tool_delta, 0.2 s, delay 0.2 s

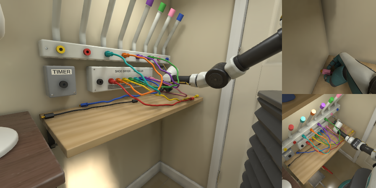R 160 184 1042, -52 76 40, 67 7 74, 9, tips 15 30 124, 16 64 125, 6 45 63, -10 43 56, -22 42 51. Base. Camera 979, 1 20 98, 100 -3 0

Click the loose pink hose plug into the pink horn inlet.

R494501498t500500500i499501500m500500500r500500500l501499501 B500500500
